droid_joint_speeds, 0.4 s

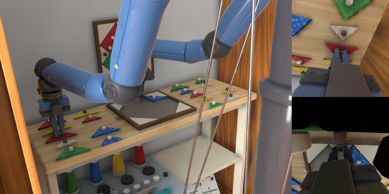R joints -24 27 64 -2 -80 12, 597 -1 30, 20 4 -98, 20 -98 0, 22. L joints 21 14 83 0 -97 157, 493 374 24, 0 0 -100, 4 100 0, 12. Torso joints 722. Base. Camera -443 573 490, 80 -48 -37, -53 -85 -6

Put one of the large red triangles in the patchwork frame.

[0.00, -0.02, 0.20, 0.00, -0.18, -0.01, 0.61, -0.01, 0.00, 0.19, 0.00, -0.19, -0.03, 1.00, 0.000, 0.000, 0.000, 0.000]
